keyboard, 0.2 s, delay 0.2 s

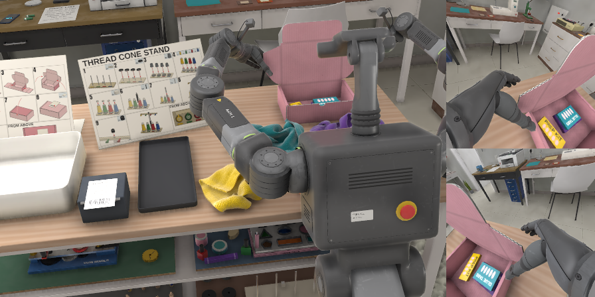R 411 724 1606, -68 69 -24, -24 11 97, 96, tips 15 -12 123, 21 106 124, 4 107 125, -13 107 122, -28 105 102. L 125 724 1582, 71 69 -12, -7 -10 -99, 96, tips 15 12 123, 21 -105 124, 4 -106 126, -13 -107 122, -28 -104 102. Base. Camera 856, -3 56 83, 100 5 0

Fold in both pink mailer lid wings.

R> a6 r1 s13 i1 q5 L> d8 r2 s13 i1 e5
